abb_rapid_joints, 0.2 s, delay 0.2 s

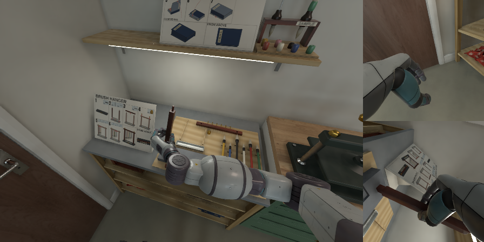R joints 48 31 -77 123 -29 -66 3, 598 53 987, 89 -29 -35, 35 93 12, 17, tips 21 39 153, 28 77 154, 6 77 154. L joints -6 24 -43 67 -42 -61 155, 215 324 365, 25 1 -97, -25 -97 -7, 40, tips 21 -27 153, 30 -88 154, 6 -88 155. Torso joints 553. Base. Camera 131 -2 1537, 72 -2 -70, -3 -100 0
T_ROB_R: MoveAbsJ [48.1,31.1,-77.0,122.6,-28.9,-66.0,3.0], vmax, fine, tool0;
T_ROB_R: g_MoveTo 17.4;
T_ROB_R: Set_thumb [21.4,39.0,152.6];
T_ROB_R: Set_index [28.3,76.7,154.4];
T_ROB_R: Set_middle [5.9,76.9,154.2];
T_ROB_L: MoveAbsJ [-6.0,23.6,-42.9,67.5,-42.1,-61.3,155.1], vmax, fine, tool0;
T_ROB_L: g_MoveTo 40.4;
T_ROB_L: Set_thumb [21.5,-27.4,153.4];
T_ROB_L: Set_index [29.7,-88.5,154.4];
T_ROB_L: Set_middle [6.0,-87.9,154.9];
Set_torso [553.1];
Set_base [0.0,0.0,0.0];

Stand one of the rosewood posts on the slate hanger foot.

T_ROB_R: MoveAbsJ [48.9,27.0,-81.2,120.8,-33.4,-71.2,-4.5], vmax, fine, tool0;
T_ROB_R: g_MoveTo 2.6;
T_ROB_R: Set_thumb [23.5,74.0,138.6];
T_ROB_R: Set_index [28.9,52.8,145.4];
T_ROB_R: Set_middle [5.9,64.9,148.2];
T_ROB_L: g_MoveTo 40.3;
T_ROB_L: Set_thumb [21.6,-27.3,153.5];
T_ROB_L: Set_index [29.7,-88.0,154.6];
T_ROB_L: Set_middle [5.9,-88.2,154.5];
Set_base [0.0,-0.1,0.0];
